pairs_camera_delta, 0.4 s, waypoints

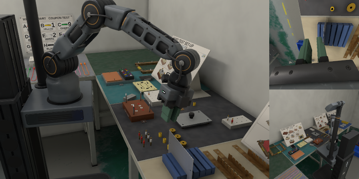R 112 87 758, -21 91 36, 88 2 47, 16. Base. Camera 557, -1 -92 -40

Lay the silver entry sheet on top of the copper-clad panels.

position x=+37 y=+44 z=-61 rotation rx=+1.6 ry=+11.9 rz=-7.9 | base forward=+0 left=+0 turn_left=+0.0
